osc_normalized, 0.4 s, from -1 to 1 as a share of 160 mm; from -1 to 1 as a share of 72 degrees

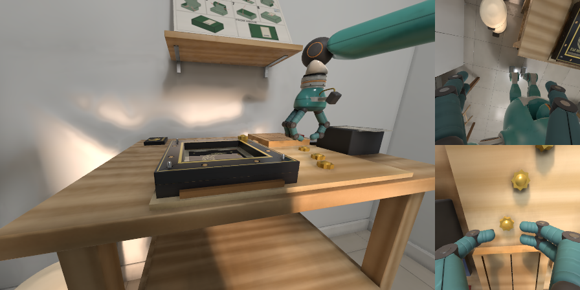R 479 -438 840, 0 1 -100, 18 98 1, 37, tips 0 -28 129, 12 26 130, -12 26 131. L 359 192 1070, 0 0 -100, 0 -100 0, 126, tips 0 75 145, 12 -74 147, -12 -74 147. Base. Camera 178 -35 925, 91 -36 -22, -37 -93 0

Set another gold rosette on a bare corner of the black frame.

[0.002, -0.007, -0.192, -0.006, 0.002, 0.001, 0.42, 0.000, 0.000, 0.000, 0.000, 0.000, 0.000, 0.000, 0.000, 0.000, 0.000, 0.000, 0.000, 0.000, 0.000, 0.000, -1.00, 0.000, 0.000, 0.000, 0.000, 0.000, 0.000, 0.000, 0.000, 0.000, 0.000, 0.000, 0.000]
